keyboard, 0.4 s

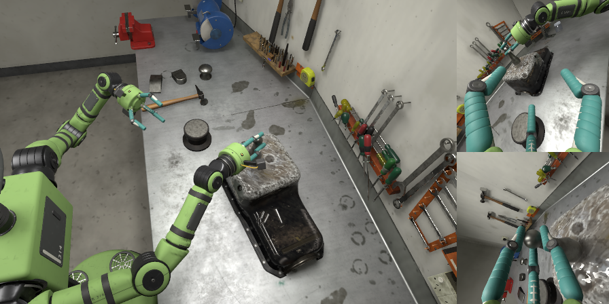R 124 758 577, 66 18 73, 58 49 -65, 30. L -211 778 673, 78 13 -61, -62 6 -78, 96. Camera 1042, 3 82 57, 100 -4 0

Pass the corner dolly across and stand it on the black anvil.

R> a94 f1 s17 q5 x9 L> d65 f11 s50 i2 j3 x4
